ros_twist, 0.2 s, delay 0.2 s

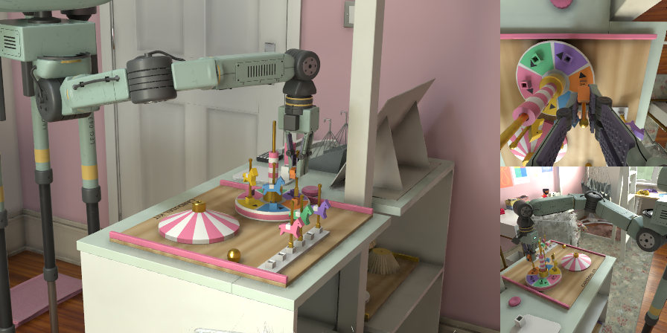R 686 334 888, 1 0 -100, 97 23 1, 13. Base. Camera 1714 -915 1364, -66 70 -28, 72 69 1

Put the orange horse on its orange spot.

twist: {linear: {x: -0.001, y: 0.001, z: -0.041}, angular: {x: 0.00, y: 0.00, z: 0.00}}
gripper: {position: 0.000}
cmd_vel: {linear: {x: 0.000, y: 0.000}, angular: {z: 0.00}}
